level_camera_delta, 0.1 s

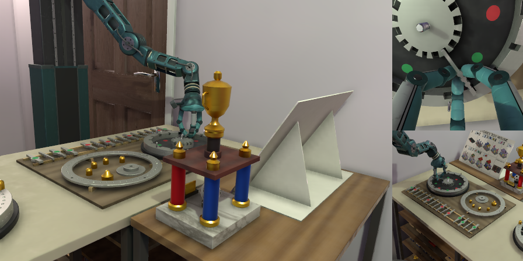R -10 302 1174, -3 100 0, -22 -1 98, 9, tips 0 -11 152, 13 7 153, -10 6 152. Base. Camera 353, 1 24 97, 100 -5 0

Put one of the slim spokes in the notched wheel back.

R501502500500500500491t500502500i495499499m501500499 B500500500
